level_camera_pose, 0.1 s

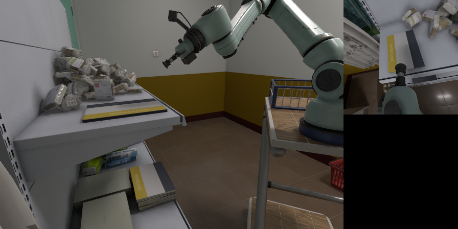R -20 23 547, -77 58 -28, -34 0 94, 40. Camera 1243, -1 30 95, 100 3 0
R495506387423558472466500594040

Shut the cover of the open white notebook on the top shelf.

done
